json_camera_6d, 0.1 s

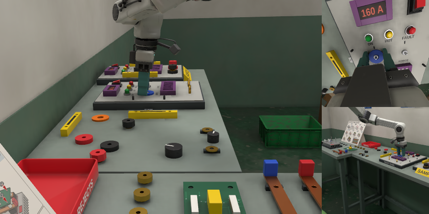R -53 -54 1068, -8 95 31, 4 -30 95, 42. Base. Camera 310, -3 -95 -30
{"arm": {"position": [-0.053, -0.054, 1.068], "rotation": [-0.996, -0.087, 0.013, 0.039, -0.304, 0.952], "gripper": 0.042}, "base": [0.000, 0.000, 0.000]}

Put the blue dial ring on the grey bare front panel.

{"arm": {"position": [-0.054, -0.054, 1.068], "rotation": [-0.996, -0.088, 0.013, 0.039, -0.304, 0.952], "gripper": 0.057}, "base": [0.000, 0.000, 0.000]}
